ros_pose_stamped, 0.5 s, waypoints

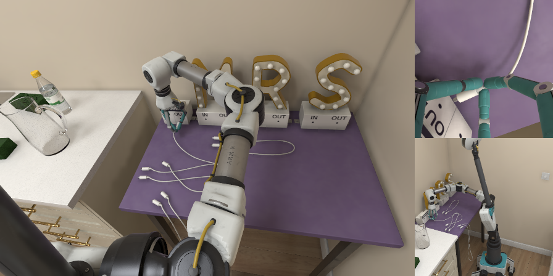R 695 -39 42, 5 0 -100, -41 91 -2, 4, tips 0 -9 198, 6 3 198, -8 5 198. Base. Camera 6 -276 696, 68 11 -72, 2 -99 -13
pose: {position: {x: 0.6948, y: -0.0386, z: 0.0424}, orientation: {x: -0.209, y: 0.978, z: -0.007, w: 0.023}}
gripper: {position: 0.0037}
thumb: {thumb_x: 0.0000, thumb_y: -0.0088, thumb_z: 0.1982}
index: {index_x: 0.0061, index_y: 0.0031, index_z: 0.1977}
middle: {middle_x: -0.0077, middle_y: 0.0050, middle_z: 0.1982}
base: {forward: 0.0000, left: 0.0000, turn_left: 0.000}

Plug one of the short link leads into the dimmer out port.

pose: {position: {x: 0.7269, y: -0.0427, z: 0.0412}, orientation: {x: -0.203, y: 0.979, z: -0.007, w: 0.020}}
gripper: {position: 0.0000}
thumb: {thumb_x: 0.0000, thumb_y: -0.0043, thumb_z: 0.1966}
index: {index_x: 0.0011, index_y: 0.0010, index_z: 0.1953}
middle: {middle_x: -0.0007, middle_y: 0.0004, middle_z: 0.1953}
base: {forward: -0.0001, left: 0.0001, turn_left: 0.000}
